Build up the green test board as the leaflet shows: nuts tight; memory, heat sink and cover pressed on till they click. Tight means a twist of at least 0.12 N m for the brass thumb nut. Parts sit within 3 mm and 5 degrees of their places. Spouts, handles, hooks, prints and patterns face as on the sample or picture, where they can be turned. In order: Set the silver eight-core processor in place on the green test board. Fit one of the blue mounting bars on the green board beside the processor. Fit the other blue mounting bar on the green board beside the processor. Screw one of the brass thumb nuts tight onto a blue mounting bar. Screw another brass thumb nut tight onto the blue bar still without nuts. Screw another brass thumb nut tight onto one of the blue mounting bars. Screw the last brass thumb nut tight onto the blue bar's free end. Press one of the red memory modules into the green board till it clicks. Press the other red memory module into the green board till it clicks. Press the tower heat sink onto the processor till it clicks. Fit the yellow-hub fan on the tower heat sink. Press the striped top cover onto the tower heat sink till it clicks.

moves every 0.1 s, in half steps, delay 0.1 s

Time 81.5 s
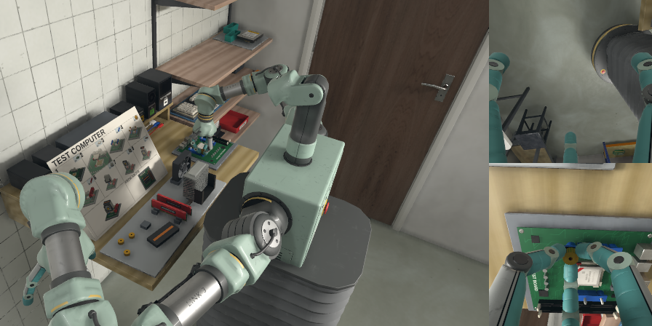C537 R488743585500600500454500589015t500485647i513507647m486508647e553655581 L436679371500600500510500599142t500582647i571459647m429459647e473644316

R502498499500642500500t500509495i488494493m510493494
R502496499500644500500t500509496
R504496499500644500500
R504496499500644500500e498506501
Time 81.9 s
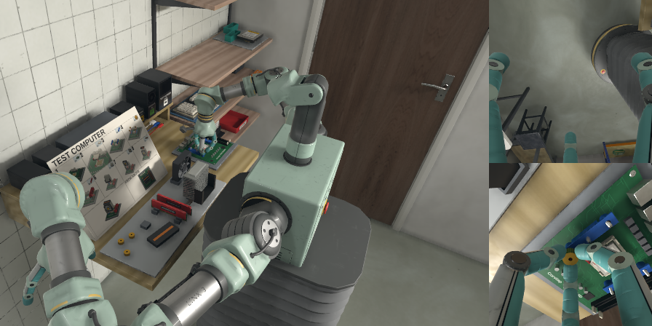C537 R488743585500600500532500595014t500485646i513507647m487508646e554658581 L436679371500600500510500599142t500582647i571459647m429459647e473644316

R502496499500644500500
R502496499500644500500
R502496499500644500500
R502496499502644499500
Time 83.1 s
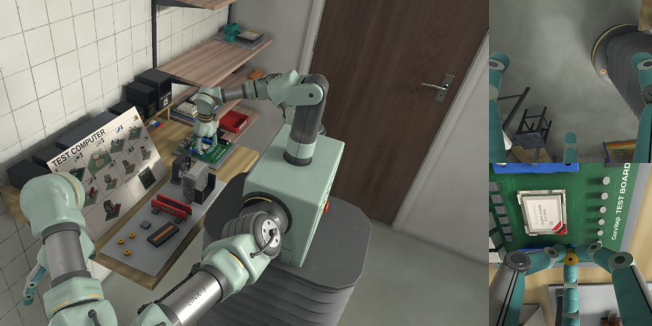C537 R488743585500600500538500408014t500486646i512507646m487508646e555663581 L436679371500600500510500599142t500582647i571459647m429459647e473644316

R502496499502646499500
R502496499502644499500
R502496499502644499500
R502496499500644500500
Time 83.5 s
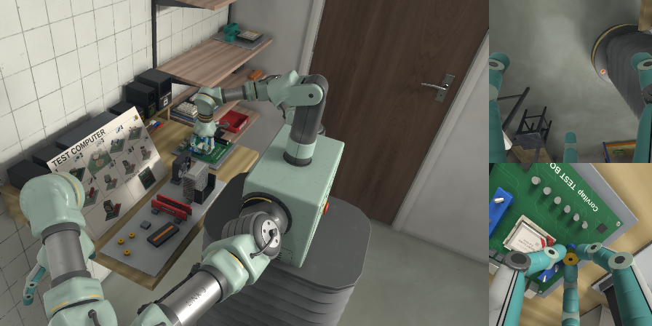C537 R488743585500600500469500405014t500486646i513507647m487508646e556664581 L436679371500600500510500599142t500582647i571459647m429459647e473644316

R502496499501644502500
R502496499501644502500
R502496499500644500500
R502496499500636500500e499508498
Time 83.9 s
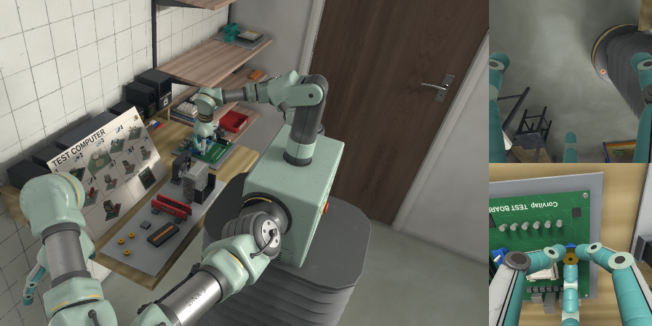C537 R488743585500600500406500467014t500486646i513507647m487508646e557668581 L436679371500600500510500599142t500582647i571459647m429459647e473644316

R502498499500600500500
hold
Rt500507497i491494495m507494496
Rt500506498i492495496m506495497
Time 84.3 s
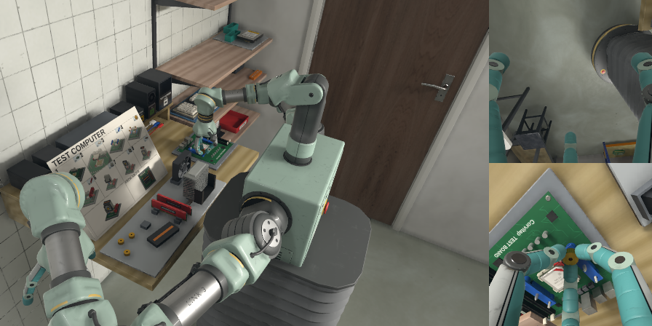C537 R488743585500600500400500509014t500486646i513507647m487508646e557668581 L436679371500600500510500599142t500582647i571459647m429459647e473644316

R502496499500502500500
Rt500506497
hold
R504498499500498500500t500503498i496498498m503497498
R504496499500494500500t500500501i499500500m501500500
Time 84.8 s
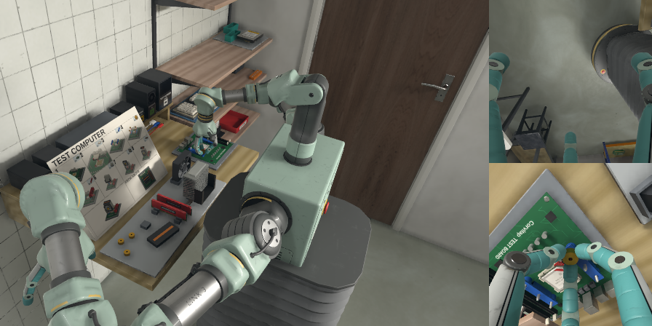C537 R488743585500600500401500510014t500485646i513507647m487508646e557668581 L436679371500600500510500599142t500582647i571459647m429459647e473644316

R504496499500470500500t500499500i501501500m499501500
R502496499500428500500t500497500i502501500m498501500
R502496499500390500500
R502494499500368500500m499501500
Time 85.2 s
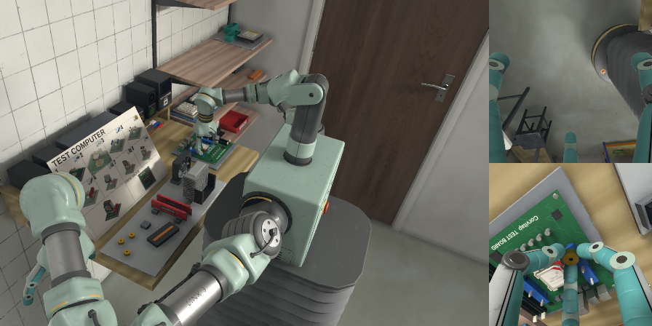C537 R488743585500600500402500479019t500482647i515509647m485509646e557667581 L436679371500600500510500599142t500582647i571459647m429459647e473644316

R502494499500360500500t500499500i501500500m500500499
R502494499500356500500m500499500
R502496499500356500500m500500501
R502498499500356500500m500500501e487480501
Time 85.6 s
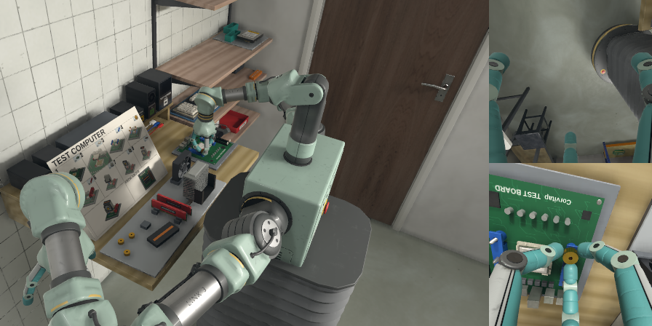C537 R488743585500600500439500421020t500482647i516509647m484509646e557666581 L436679371500600500510500599142t500582647i571459647m429459647e473644316

R502498499500356500500
R502496499500356500500
R502496499500356500500
R502498499500356500500
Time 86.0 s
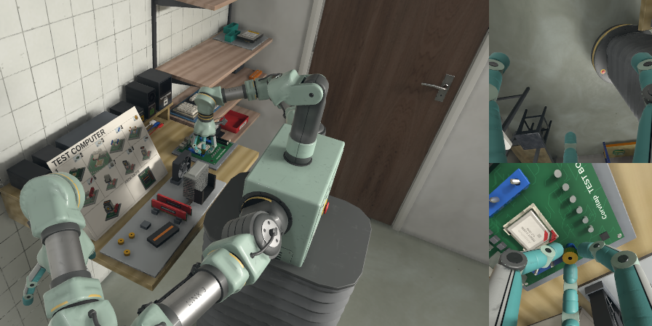C537 R488743585500600500525500403021t500482647i516509647m484509647e556662581 L436679371500600500510500599142t500582647i571459647m429459647e473644316

R502498499500356500500
R502498499500356500500
R502498499500356500500
R502496499500356500500
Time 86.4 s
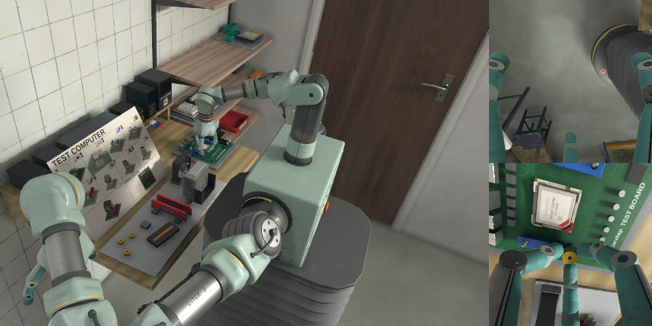C537 R488743585500600500582500442021t500482647i516509647m484509647e555661581 L436679371500600500510500599142t500582647i571459647m429459647e473644316

R502496499500356500500
R502496499500356500500
R502498499500354500500
R502498499500354500500e489484500
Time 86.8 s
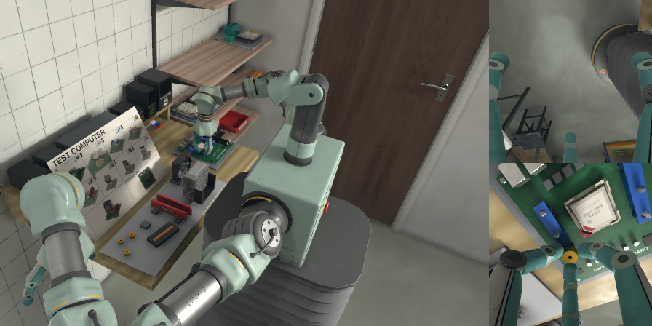C537 R488743585500600500596500529021t500482647i516509647m484509647e555659581 L436679371500600500510500599142t500582647i571459647m429459647e473644316

R502498499500356500500
R502496499500356500500
R502498499500356500500
R502498499500356500500
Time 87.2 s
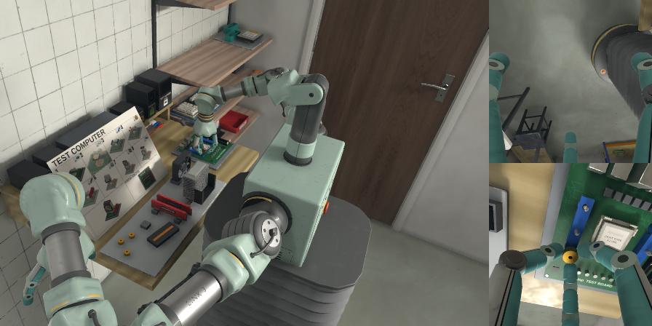C537 R488743585500600500544500590021t500482647i516509647m484509647e554657581 L436679371500600500510500599142t500582647i571459647m429459647e473644316

R502498499500356500500
R502498499500356500500
R502500499500356500500
R502502499500356500500
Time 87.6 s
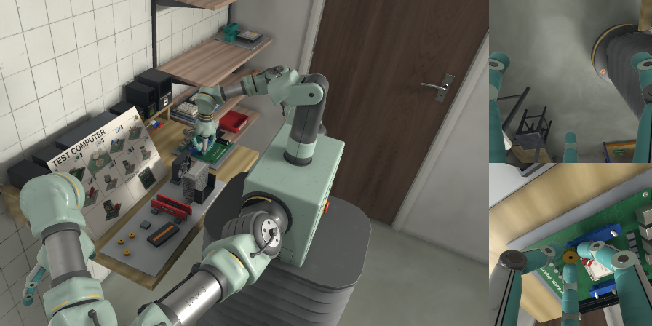C537 R488743585500600500475500597021t500482647i516509647m484509647e553656581 L436679371500600500510500599142t500582647i571459647m429459647e473644316

R502502499500380500500
R502500499500422500500
hold
hold
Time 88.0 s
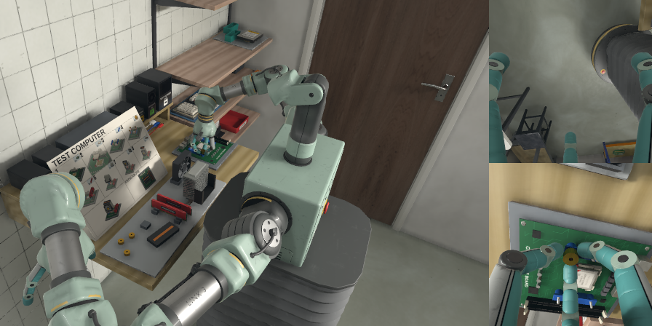C537 R488743585500600500423500564021t500482647i516509647m484509647e553655581 L436679371500600500510500599142t500582647i571459647m429459647e473644316

hold
hold
R502496499500504500500t500505500i495498500m504498500
R502496499500514500500i494497500m505497500
R502496499500552500500t500505500m505497500e493496498
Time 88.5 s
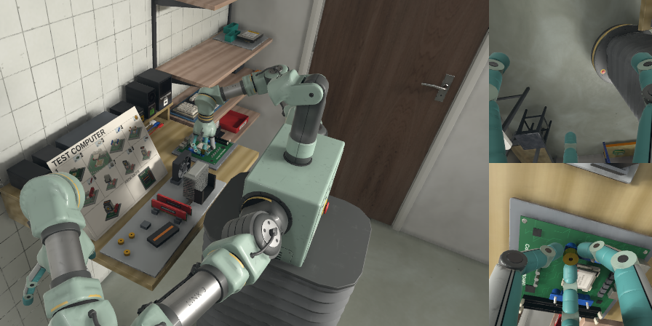C537 R488743585500600500422500563019t500483647i515509647m485509647e553655581 L436679371500600500510500599142t500582647i571459647m429459647e473644316

R503498501500592500500t500502499i496498498m503498498
R503498501500624500500t500505497i492496495m507496495
R502498499500638500500t500508495i488494492m511493493
R504498499500642500500t500510495i487493492m512493493
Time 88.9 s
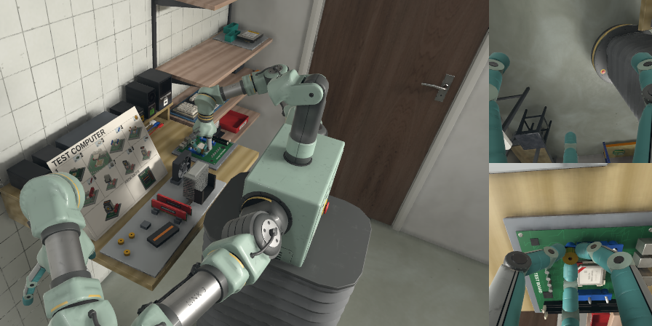C537 R488743585500600500462500593014t500485647i514507647m487508647e553656581 L436679371500600500510500599142t500582647i571459647m429459647e473644316

R504496499500644500500t500509496i487494493m511493494
R504496499500644500500i488494494
R502496499500644500500m510493494
R502496499500644500500
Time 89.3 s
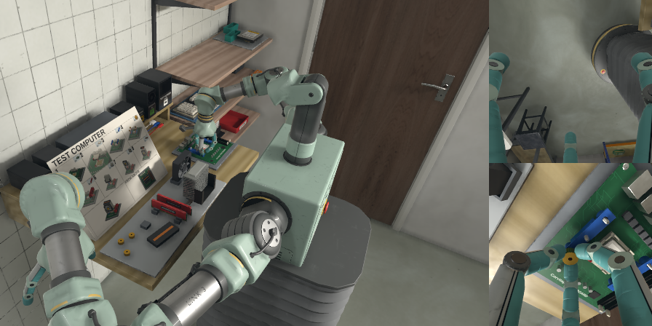C537 R488743585500600500541500591013t500485646i513507647m488508646e554658581 L436679371500600500510500599142t500582647i571459647m429459647e473644316

R502496499500644500500
R502496499500644500500e496510500
R502496499502644499500
R502496499502644499500
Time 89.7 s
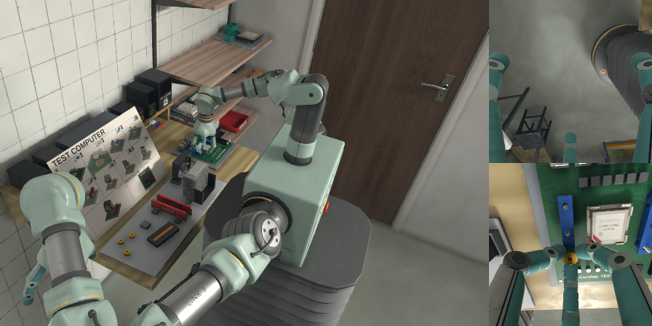C537 R488743585500600500594500534013t500485647i513507647m488508646e554660581 L436679371500600500510500599142t500582647i571459647m429459647e473644316

R502496499500646500500
R502496499501646502500m510492495
R502496499501646502500
R502496499500644500500e496508500
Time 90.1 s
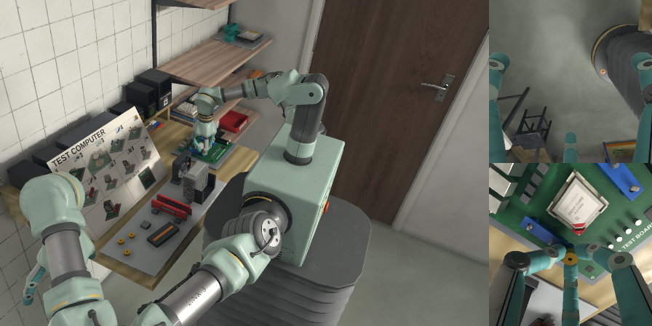C537 R488743585500600500589500454014t500485646i513507647m487507647e555662581 L436679371500600500510500599142t500582647i571459647m429459647e473644316

R502496499500644500500
R502496499500644500500
R502496499500644500500
R502496499500644500500
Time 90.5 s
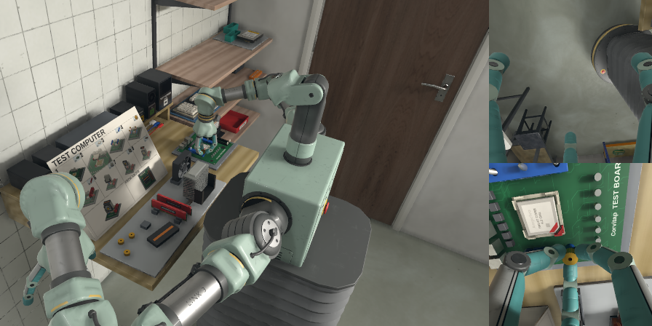C537 R488743585500600500529500404014t500485646i513507647m487507647e556663581 L436679371500600500510500599142t500582647i571459647m429459647e473644316

R502496499500644500500
R502498499500644500500
R502498499500644500500
R503498501500644500500e497510499
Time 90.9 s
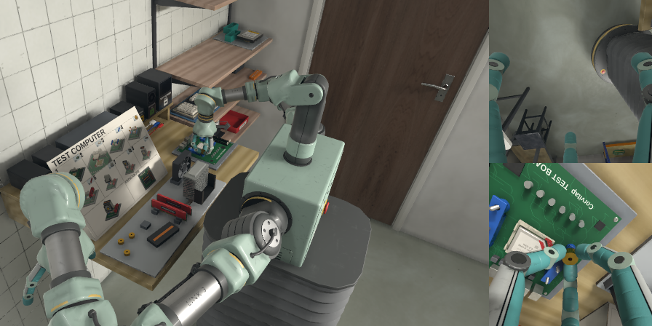C537 R488743585500600500459500409014t500485646i513507647m487507647e556665581 L436679371500600500510500599142t500582647i571459647m429459647e473644316

R503496501500646500500
R503496501500646500500
R502498499500638500500
R502498499500600500500
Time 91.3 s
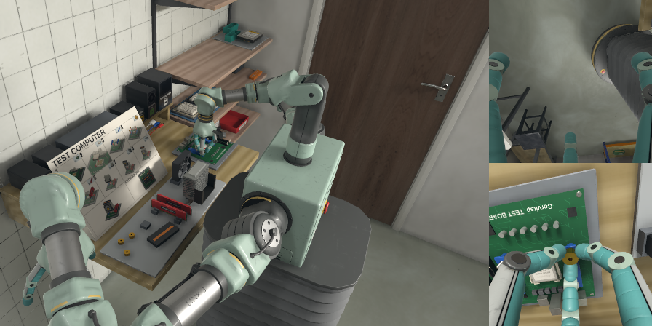C537 R488744585500600500406500467013t500486646i513507647m487507647e557667581 L436679371500600500510500599142t500582647i571459647m429459647e473644316

hold
Rt500508497i490495495m508493495
R504496499500506500500t500506497i492495496m507493495
hold
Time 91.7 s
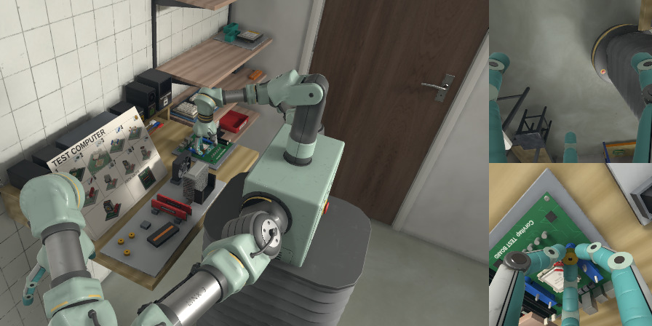C537 R488744585500600500400500509014t500485647i513507647m487507647e557668581 L436679371500600500510500599142t500582647i571459647m429459647e473644316

hold
Rt500507497i491495495m508493495
R503496501500498500500t500503499i495498498m504497498
R503496501500496500500t500500501i499500500m500500501
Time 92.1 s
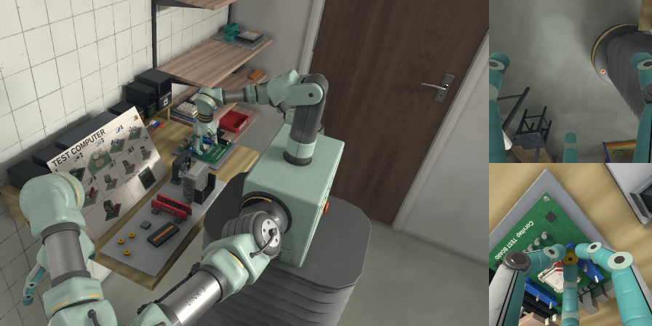C537 R488744585500600500400500510014t500485646i513507647m487507647e557668581 L436679371500600500510500599142t500582647i571459647m429459647e473644316

R502496499500472500500t500498500i501501500m499501500
R502496499500432500500t500497500i502501500m497501500
R502496499500396500500t500497499i502501499
R502494499500374500500t500499500
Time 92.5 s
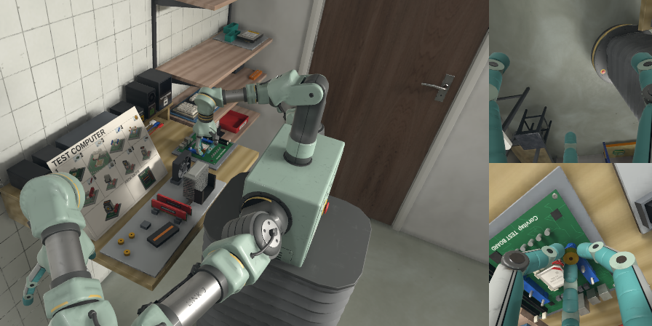C537 R488743585500600500402500481020t500482647i515509647m485509647e557668581 L436679371500600500510500599142t500582647i571459647m429459647e473644316

R502494499500366500500e492482501
R502496499500364500500
R502496499500364500500
R502496499500364500500t500499500
